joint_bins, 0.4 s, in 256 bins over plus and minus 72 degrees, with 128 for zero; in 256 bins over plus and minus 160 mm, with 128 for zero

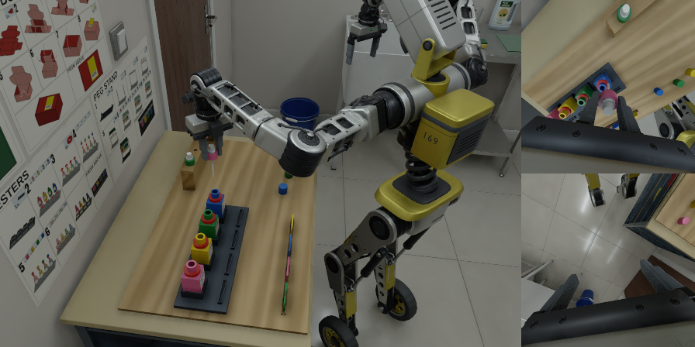R joints 132 32 -109 103 -55 88 -115, 389 -109 295, 0 0 -100, 0 100 0, 110. L joints 67 110 -54 94 99 -103 167, 247 584 238, 0 -1 -100, -3 -100 1, 31. Torso joints 440. Base. Camera -541 986 899, 62 -45 -64, -57 -82 2

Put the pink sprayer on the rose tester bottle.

128 128 128 128 128 128 128 255 124 152 111 116 137 141 129 49 128 128 128 128
